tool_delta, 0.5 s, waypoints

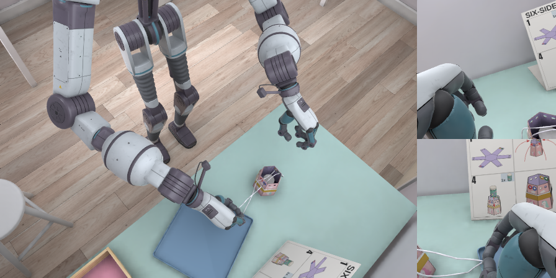R 153 1087 316, 54 79 29, 52 -4 -85, 0, tips 25 51 134, 29 65 136, 9 56 78. L 331 961 507, -2 95 -30, -78 18 61, 8, tips 24 -38 133, 26 -79 135, 9 -54 93. Base. Camera 1932, 5 88 47, 100 -6 0

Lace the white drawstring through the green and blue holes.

R467511498504480494500t501510494i501490494m500499501 L500500500500500500499t500499500i499500500m500500500 B500500500
